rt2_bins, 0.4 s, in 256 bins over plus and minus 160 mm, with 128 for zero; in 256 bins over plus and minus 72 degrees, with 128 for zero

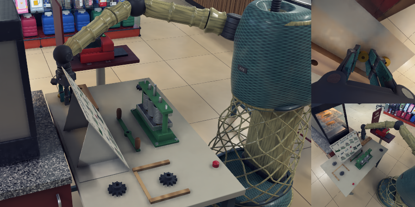R 936 -391 20, -1 -1 -100, 16 -99 1, 27. Base. Camera 1485 1159 969, -48 -71 -51, -84 54 4

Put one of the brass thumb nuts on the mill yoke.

0 128 128 141 128 128 128 222 128 128 128
